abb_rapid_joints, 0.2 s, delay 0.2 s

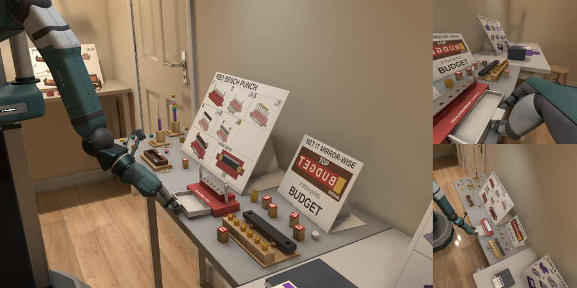R joints -37 62 99 -33 53, 556 418 24, 4 63 -77, 100 -5 1, 13, tips 16 27 124, 16 64 125, 6 45 62. Torso joints 666. Base. Camera 1389 96 474, -83 45 -32, 48 88 -3
MoveAbsJ [-36.9,61.7,99.1,-33.0,53.5], vmax, fine, tool0;
g_MoveTo 12.8;
Set_thumb [15.9,26.8,124.4];
Set_index [15.9,64.3,124.9];
Set_middle [6.4,44.8,62.2];
Set_torso [665.8];
Set_base [0.0,0.0,0.0];

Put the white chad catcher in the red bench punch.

MoveAbsJ [-37.2,62.8,98.0,-33.4,53.9], vmax, fine, tool0;
g_MoveTo 0.0;
Set_thumb [17.3,40.9,120.8];
Set_index [16.9,53.6,121.7];
Set_middle [6.4,44.9,62.2];
Set_base [-0.1,0.0,0.0];
